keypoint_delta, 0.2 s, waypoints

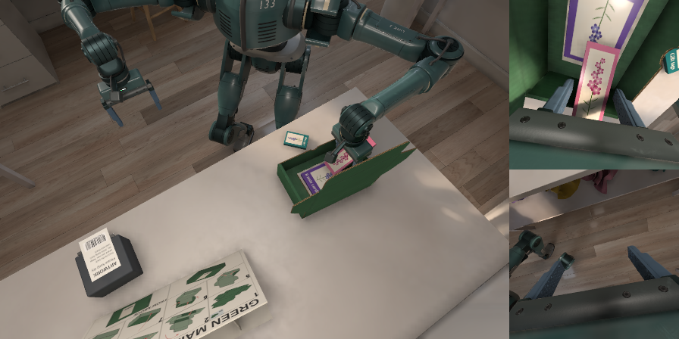R -352 689 503, 9 98 -16, -87 0 -49, 108. L 260 766 402, 18 98 10, -51 1 86, 68. Base. Camera 836, -2 91 42, 100 2 0

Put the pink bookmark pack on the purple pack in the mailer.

R500500499 L501500500512499477484500524 B500500501
